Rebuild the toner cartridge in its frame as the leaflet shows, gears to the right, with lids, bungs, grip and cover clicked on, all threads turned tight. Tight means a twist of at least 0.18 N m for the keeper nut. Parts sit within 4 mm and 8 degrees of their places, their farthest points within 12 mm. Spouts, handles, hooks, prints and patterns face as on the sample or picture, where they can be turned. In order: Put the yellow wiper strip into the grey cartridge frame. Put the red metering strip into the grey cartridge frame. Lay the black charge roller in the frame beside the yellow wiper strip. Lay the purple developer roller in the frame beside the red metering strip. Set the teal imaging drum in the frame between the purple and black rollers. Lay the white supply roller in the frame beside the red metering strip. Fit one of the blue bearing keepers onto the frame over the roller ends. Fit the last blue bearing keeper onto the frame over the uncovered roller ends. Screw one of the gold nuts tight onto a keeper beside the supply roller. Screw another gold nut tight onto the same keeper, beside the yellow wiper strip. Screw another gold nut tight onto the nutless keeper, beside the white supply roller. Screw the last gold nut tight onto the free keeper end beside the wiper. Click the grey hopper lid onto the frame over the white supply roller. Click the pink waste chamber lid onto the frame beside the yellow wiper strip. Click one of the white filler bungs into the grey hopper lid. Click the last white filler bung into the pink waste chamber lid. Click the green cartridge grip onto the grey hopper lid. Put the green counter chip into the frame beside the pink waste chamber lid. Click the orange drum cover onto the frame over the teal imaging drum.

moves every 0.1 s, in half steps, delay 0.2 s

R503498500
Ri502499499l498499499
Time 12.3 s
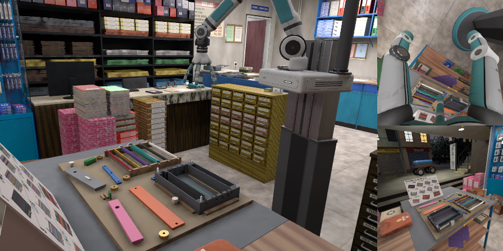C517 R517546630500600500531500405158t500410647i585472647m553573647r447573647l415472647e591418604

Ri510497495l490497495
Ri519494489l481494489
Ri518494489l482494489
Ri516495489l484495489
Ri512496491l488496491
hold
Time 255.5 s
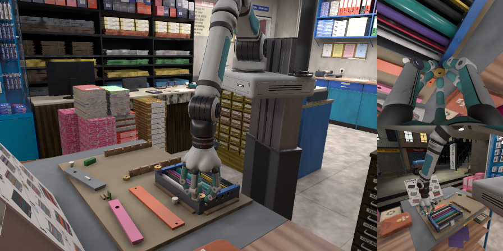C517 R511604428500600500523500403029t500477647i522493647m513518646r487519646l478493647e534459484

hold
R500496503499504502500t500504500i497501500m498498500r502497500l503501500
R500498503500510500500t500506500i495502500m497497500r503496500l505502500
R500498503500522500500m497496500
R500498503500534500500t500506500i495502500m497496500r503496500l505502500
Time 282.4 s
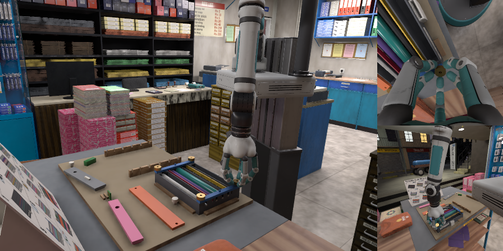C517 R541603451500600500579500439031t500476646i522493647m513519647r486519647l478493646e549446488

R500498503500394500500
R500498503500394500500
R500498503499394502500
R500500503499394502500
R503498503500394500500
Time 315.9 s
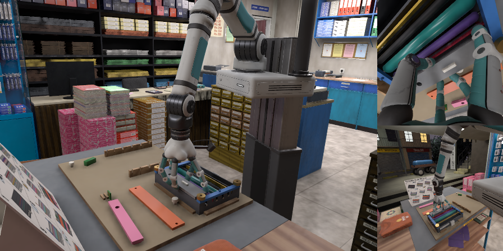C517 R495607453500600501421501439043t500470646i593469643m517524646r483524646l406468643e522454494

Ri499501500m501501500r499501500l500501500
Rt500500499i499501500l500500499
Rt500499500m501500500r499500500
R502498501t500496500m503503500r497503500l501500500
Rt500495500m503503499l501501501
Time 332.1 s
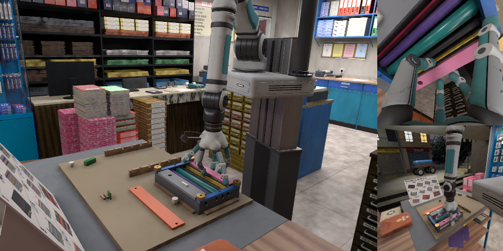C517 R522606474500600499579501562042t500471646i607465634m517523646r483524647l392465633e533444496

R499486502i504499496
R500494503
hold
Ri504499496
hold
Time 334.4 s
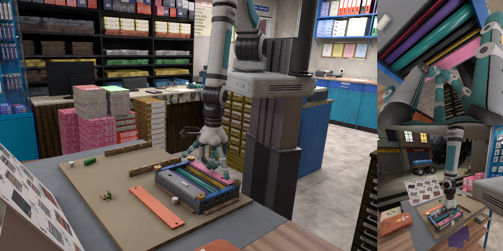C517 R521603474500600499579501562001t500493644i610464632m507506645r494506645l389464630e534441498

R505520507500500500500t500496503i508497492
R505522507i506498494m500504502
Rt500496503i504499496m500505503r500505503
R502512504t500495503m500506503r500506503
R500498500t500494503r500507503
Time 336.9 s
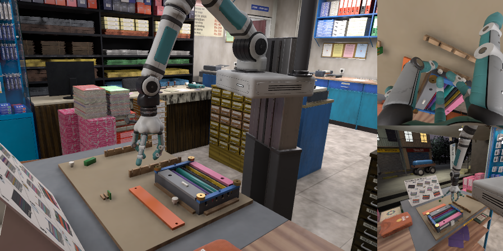C517 R463598487501600495599499510028t500478647i609465632m513518646r487518647l388464630e505447518

R386498528496538502500
R386498528497538503500
R384498527497538503500
R385498530497536503500
R385498530499534502500
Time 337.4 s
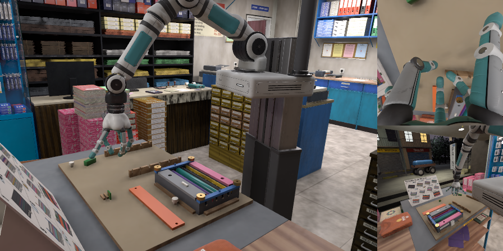C517 R431598494499600493597499475028t500478647i609465632m513518646r487518647l388464630e493458525

R387498527499532502500
R391500525497530503500
R403508524497526503500
R422528520497520503500
R439544516497518503500
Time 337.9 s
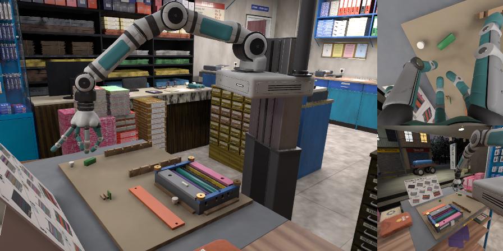C517 R400598501496600492584499446028t500478647i609465632m513518646r487518647l388464630e483477531

R464546508500514503500
R486540504500508503500
R499524502
R500512503
hold
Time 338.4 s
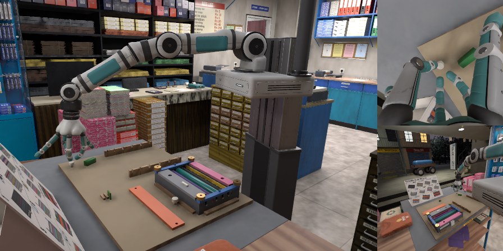C517 R386609504494600492575499434028t500478647i609465632m513518646r487518647l388464630e479502533

hold
hold
hold
hold
R504504501500502500500
R504510501
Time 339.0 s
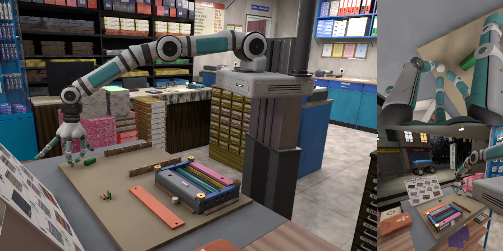C517 R386611504493599492575500434028t500478647i609465632m513518646r487518647l388464630e479504533

R502512501
R502510501
R503506503
hold
hold
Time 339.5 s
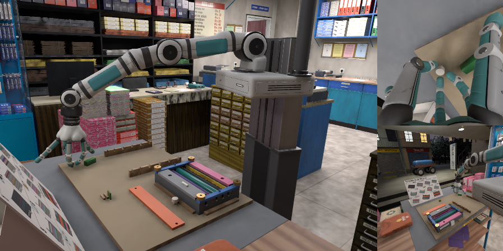C517 R386614504493599492575500433028t500478647i609465632m513518646r487518647l388464630e479507533

Rt500502500m499499500r501498500
Rt500505500m497496500r503496500
Rr503496500
Rt500505500m497496500r504495500
Rt500505500m497496500r504495500
Rt500505500m497496500r504495500
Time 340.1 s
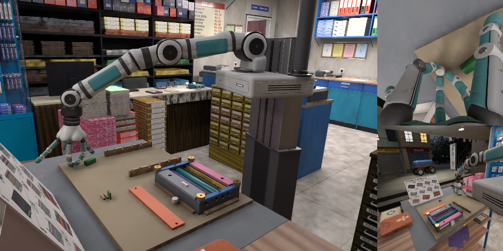C517 R386614504493599492575500433020t500483647i609465632m511515647r489515647l388464630e479508533

Rt500502499i503499497m499498499r502498498
Rt500506496i502499498m497495497r504495496l501500501
Rt500510493i498500501m495493494r506492493l504501504
Rt500511493i495501504m494493494r506491494l507502506
Ri494502505r505492495l507502506
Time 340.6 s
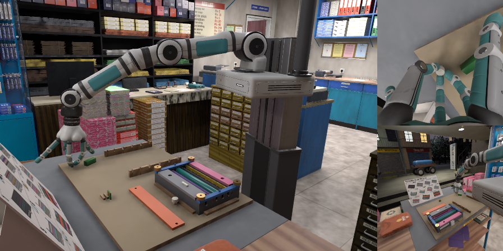C517 R386614504493599492575500433015t500485647i609465633m510513647r491513647l389464631e479508533

R503494503i496501503l506502505
R503488503i498501502l506502504
R504470501i498501501
R508450499
R524432494500502500500l505502503
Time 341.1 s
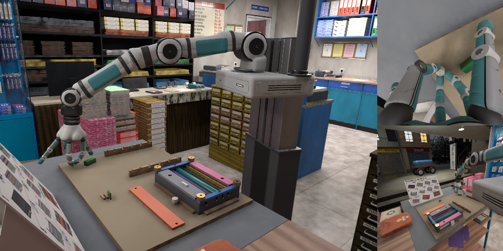C517 R386612504493599492575500433014t500485646i601467639m509513646r491512647l399467639e479506533

R543424487500504500500l507502504
R566436478500504500500
R587460469500504500500i504499497m494493496l505502503
R601482463500504500500l504501502
R608492461501504498500
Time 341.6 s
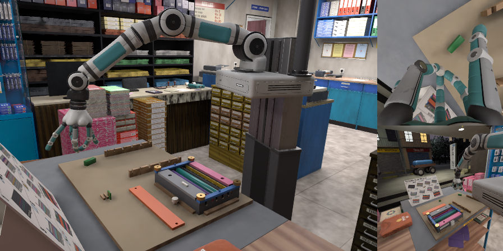C517 R397596500492599492573500431014t500485646i595469643m509513646r491512646l406469643e482480531

R612498462500506497500
R612498462498506499500t500510495l502501501
R612498462500506500500
R611498461501506498500
R612500459500504497500
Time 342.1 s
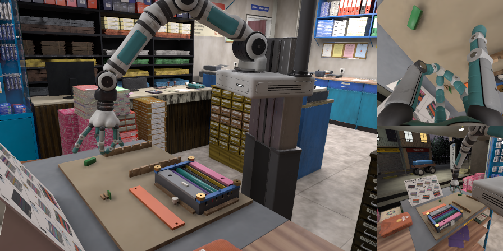C517 R426595489492599493569501428014t500485646i595469643m509513646r491512647l410471645e493459524

R611498461498504499500
R611498461500506500500
R611498461500506500500
R611498461498504499500
R611498461498504499500
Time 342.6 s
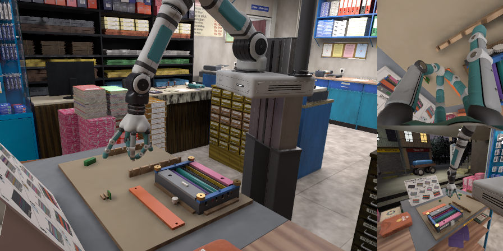C517 R455595478491599493565501424014t500485646i595469643m509513646r491512647l410471645e505448516

R606500462500504497500
R601502466501504498500
R573512476
R539522489
R513524498498500499500
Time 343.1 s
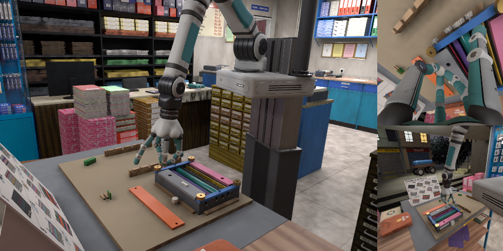C517 R483596467491599494563501422014t500485646i595469643m509513646r491512647l410471645e519443507

R503514503
R502504501
hold
hold
R500498503
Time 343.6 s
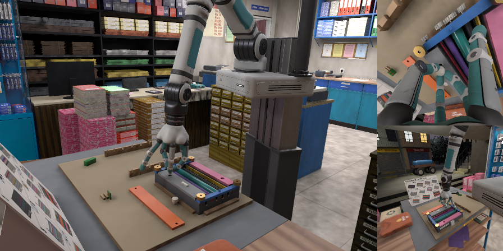C517 R486600466492599494563500422014t500485646i595469643m509513646r491512647l410471645e520445503

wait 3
R502500504
R502504504
R500508503
R500508503
R500508503
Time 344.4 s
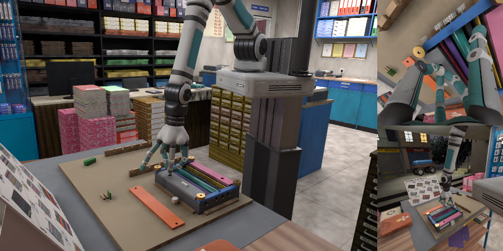C517 R486601466492599494563500422014t500485646i595469643m509513646r491512647l410471645e519446503

R500508503
hold
hold
R502504504
R502506504
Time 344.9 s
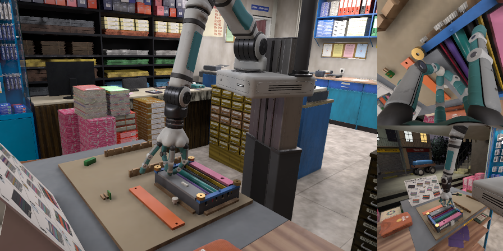C517 R486603466491599494563500422014t500485646i595469643m509513646r491512646l410471645e518447502

R503508503
R503508503
hold
hold
R502504504
R502502504
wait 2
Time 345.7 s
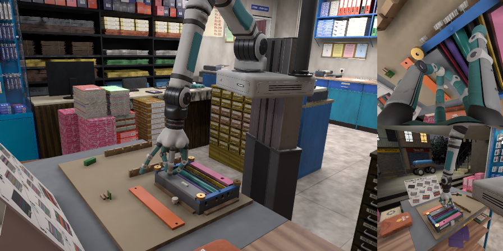C517 R486603466491599493562500422014t500485646i595469643m509513646r491512647l410471645e518448502

R500498503
hold
hold
hold
R500498503
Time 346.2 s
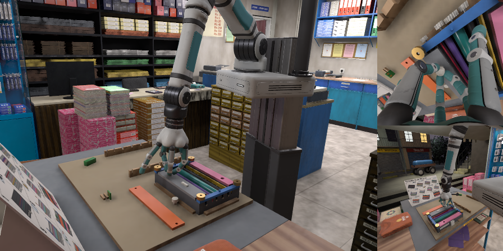C517 R486603466492599494563500422014t500485646i595469643m509513646r491512647l410471645e518448502

hold
hold
hold
hold
R500498503
hold
